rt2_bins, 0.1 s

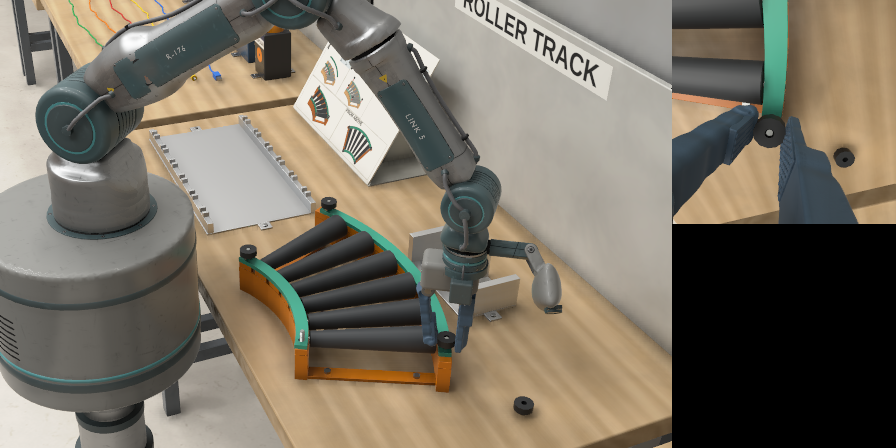R 353 -491 934, 1 0 -100, 65 -76 0, 27. Base. Camera -533 -1235 1838, 56 65 -52, 77 -64 3

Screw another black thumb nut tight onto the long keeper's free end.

0 126 127 128 128 128 83 253 128 128 128
